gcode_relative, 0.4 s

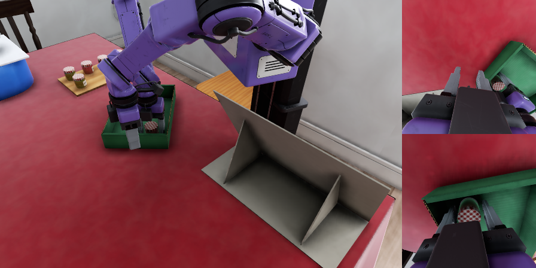R 381 23 28, 0 -1 -100, 93 -36 0, 60. L 451 147 121, 0 0 -100, 0 -100 0, 40. Base. Camera 481 763 649, -26 -71 -66, -94 35 0

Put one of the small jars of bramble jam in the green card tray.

T1 G91 G1 X0.2 Y-2.1 Z37.8
